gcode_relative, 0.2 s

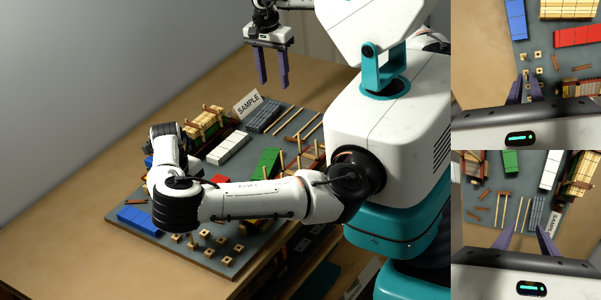R 531 -271 147, 0 0 -100, 100 3 0, 59. L 445 263 80, 0 0 -100, -6 -100 0, 18. Base. Camera -486 1152 1203, 53 -61 -58, -81 -56 -15

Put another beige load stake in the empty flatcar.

T2 G91 G1 X0.0 Y0.0 Z0.0 A0.0 B0.0 C0.0 S0.0
